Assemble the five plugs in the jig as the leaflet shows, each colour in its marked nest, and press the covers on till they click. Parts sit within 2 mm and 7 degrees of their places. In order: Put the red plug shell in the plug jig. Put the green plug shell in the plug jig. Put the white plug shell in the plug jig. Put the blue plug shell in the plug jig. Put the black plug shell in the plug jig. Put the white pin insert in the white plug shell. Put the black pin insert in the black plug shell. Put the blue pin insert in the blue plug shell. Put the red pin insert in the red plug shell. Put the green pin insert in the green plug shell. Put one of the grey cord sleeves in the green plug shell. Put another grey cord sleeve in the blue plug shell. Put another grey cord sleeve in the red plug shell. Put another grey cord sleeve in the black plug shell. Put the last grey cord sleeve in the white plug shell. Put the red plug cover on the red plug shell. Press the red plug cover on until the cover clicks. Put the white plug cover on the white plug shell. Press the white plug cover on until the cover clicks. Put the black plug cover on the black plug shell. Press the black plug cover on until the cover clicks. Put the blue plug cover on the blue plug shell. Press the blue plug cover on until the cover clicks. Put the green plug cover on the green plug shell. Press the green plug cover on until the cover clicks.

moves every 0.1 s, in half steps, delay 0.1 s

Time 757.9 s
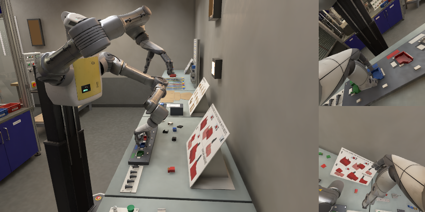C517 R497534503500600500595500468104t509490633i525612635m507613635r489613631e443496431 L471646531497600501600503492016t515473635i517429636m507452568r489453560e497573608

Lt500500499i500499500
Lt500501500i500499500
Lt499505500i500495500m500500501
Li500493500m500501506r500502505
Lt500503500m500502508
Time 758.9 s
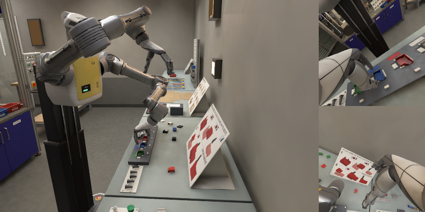C517 R497534503500600500595500468104t509490633i525612635m507613635r489613631e443496431 L471639531497600501600503496022t514476634i517422636m507453579r489456570e498570611

L518464534500448500500
L529482550498430500500e480484613
L533492563498422500500e467484629
L535496565498420500500e456484627
L533500565498420500500
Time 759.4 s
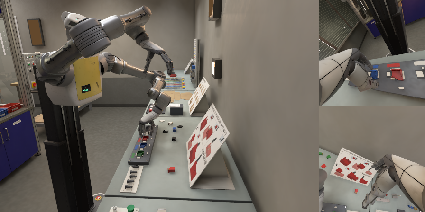C517 R497534503500600500595500468104t509490633i525612635m507613635r489613631e443496430 L479634545498600499582502557025t514478634i517421636m507453580r489456571e492565641

L533500563498420500500
L535500563500418500500
L534500561500420500500
L533500562498420498500
L533502563498420498500
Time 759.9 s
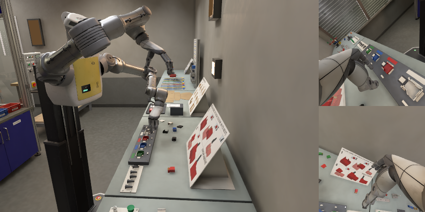C517 R497534503500600500595500468104t509490633i525612635m507613635r489613631e443496430 L489634562499600497520503598025t514478634i517421636m507453580r489456571e473561668

L533502563500420498500
L533502562500420498500
L532500560500418498500
L534500561502418498500e409566523
L534502561502418498500e415572510
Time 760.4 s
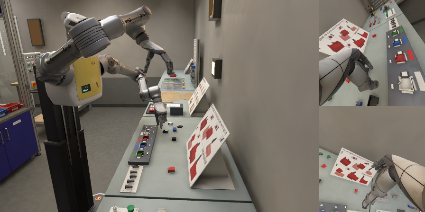C517 R497534503500600500595500468104t509490633i525612635m507613635r489613631e443496430 L499634579500600497447503585025t514478634i517421636m507453580r489456571e450570681

L535504563501418496500
L533508562501420496500
L530514556504424497500
L523520543504438499500
L511524520504460499500
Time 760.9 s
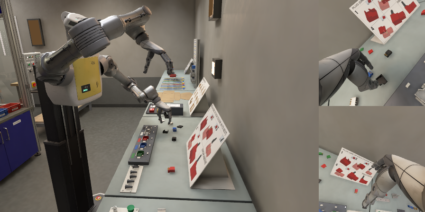C517 R497534503500600500595500468104t509490633i525612635m507613635r489613631e443496430 L508637594502600498405503531025t514478634i517421636m507453580r489456571e434588678

L503522508504478497500
L498516502
L498510500502496500500
hold
hold
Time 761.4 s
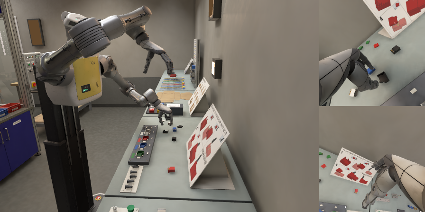C517 R497534503500600500595500468104t509490633i525612635m507613635r489613631e443496431 L509641596503600499402503520025t514478634i517421636m507453580r489456571e431593674

hold
hold
L496498499
L495498497
hold
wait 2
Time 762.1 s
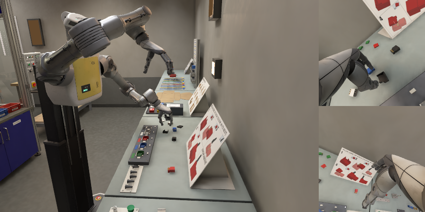C517 R497534503500600500595500468104t509490633i525612635m507613635r489613631e443496430 L508641595503600499402503521025t514478634i517421636m507453580r489456571e431593674

L498510498
L498526498
L496538499500502498500
L496542499
L496530499
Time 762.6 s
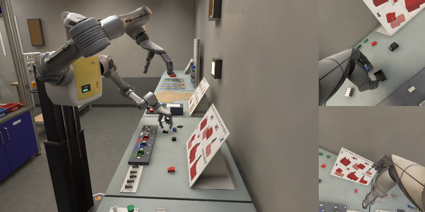C517 R497534503500600500595500468104t509490633i525612635m507613635r489613631e443496430 L508648595503600499402503522025t514478634i517421636m507453580r489456571e428596672

L498516498
hold
hold
Lt500498500i499502500
Lt501495500i500506500
Li500506500
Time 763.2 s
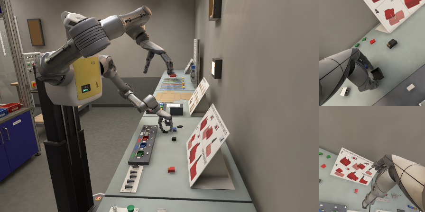C517 R497534503500600500595500468104t509490633i525612635m507613635r489613631e443496430 L508651595503600499402503521024t514477634i516421636m507453580r489456571e428597671

Lt501496500i500507499
Lt501496500i500506499
Li500505500
Lt500501500i499500500
Lt500495499i500505499m500500499r500500499
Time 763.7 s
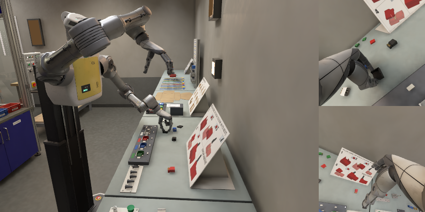C517 R497534503500600500595500468104t509490633i525612635m507613635r489613631e443496430 L508651595503600499402504521015t515472634i517429636m507453580r489456571e428597671

Lt500490498i501510497m500500496r500500497
Lt501486496i502513496
Lt501487496m500500497r500500497
Lt501485496i502513496m500500497r500500497
Lt501486497m500500497r500500497
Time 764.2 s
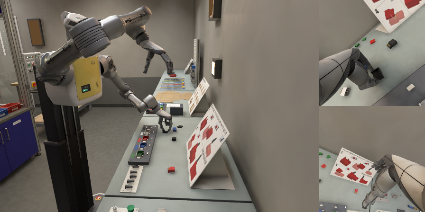C517 R497534503500600500595500468104t509490633i525612635m507613635r489613631e443496430 L508651595503600499402503521014t515471634i517430635m507452576r489456568e428597671

Lt501486497m500500497r500500497
Lt501486497m500500497r500499497
L498494498t501486497m500500497r500499497
L498474498t501486497m500500497r500499497e515488508
L498454500500504500500t501486497m500500497
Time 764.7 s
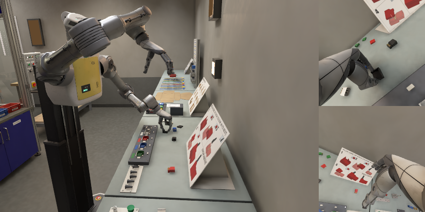C517 R497534503500600500595500468104t509490633i525612635m507613635r489613631e443496431 L508650595503600499402503521014t515471634i517430635m507452571r489455563e429596672

L496452501500528500500t501486496m500500497r500499498
L494458501498554502500t501486496m500499498
L488466502496574503500t501486496r500499499
L478474504496584503500t501486497
L470480505496588503500t501486497
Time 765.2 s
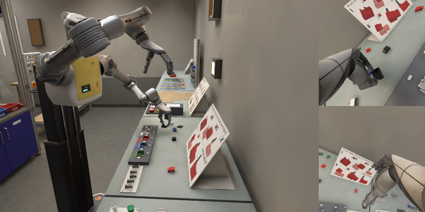C517 R497534503500600500595500468104t509490633i525612635m507613635r489613631e443496431 L507639595502600498421503561014t515471634i517430635m507451568r489454560e439570686

L468486505495586505500t501486497
L473490509497576505500t501486496
L478492512499564504500t501486496
L475494510499562504500t501486496
L473496509499566504500t501486496
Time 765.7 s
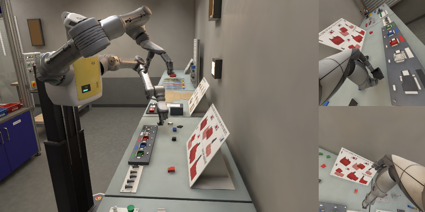C517 R498534503500600500595500468104t509490633i525612635m507613635r489613631e443496430 L500637597497600497481503598014t515471634i517430635m507451568r489454560e459538684

L468494503499574506500t500486497
L465494500501580506500t500486497
L466496502501586506500t500486497
L466498504503588508500t500486496
L466498504505588505500t500486496
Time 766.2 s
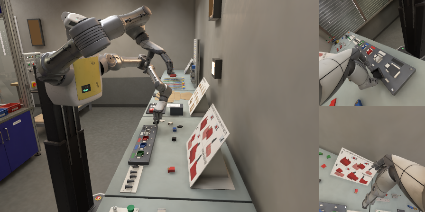C517 R497534503500600500595500468104t509490633i525612635m507613635r489613631e443496430 L491637599493600500552504586014t515471634i517430635m507451568r489454560e468543678

L466498504505588503500t500486496
L466498504505588503500t500486496e549528451
L464500504507586503500t500486496e546528450
L464500504507584503500t500486496e542528450
L468500503506566501500t500486497
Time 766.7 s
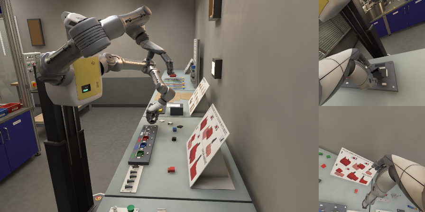C517 R497534503500600500595500468104t509490633i525612635m507613635r489613631e443496430 L482637601495599509598503521014t515471634i517430635m507451568r489454560e478550667

L476502502504544499500t500486497
L482504501502524502500t500486497
L490506500502510502500t500486496
Lt500486496
Lt500486496
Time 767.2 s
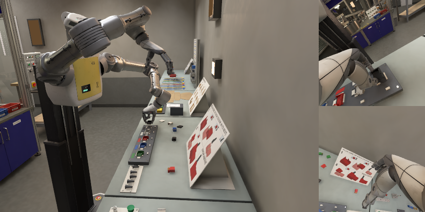C517 R497534503500600500595500468104t509490633i525612635m507613635r489613631e443496431 L478638602497599512599504491014t515471634i517430635m507451568r489454560e481553663

Lt500486496
Lt500486496
Lt500486496
Lt500486497
L496500501t500486497
L496512499t500486497
